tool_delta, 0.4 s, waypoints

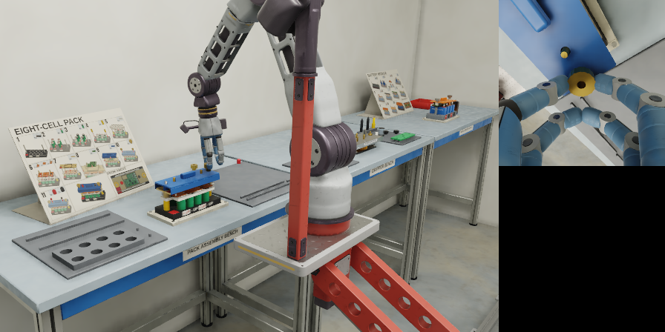R -106 434 1476, 11 99 2, -27 1 96, 21, tips 18 -19 146, 18 19 146, -18 6 142, -18 -6 142. Base. Camera 1430, 0 29 96, 100 -1 0

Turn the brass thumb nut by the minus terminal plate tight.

R510485498512500610485t501512496i500482494m500495498r500505498 B500500500
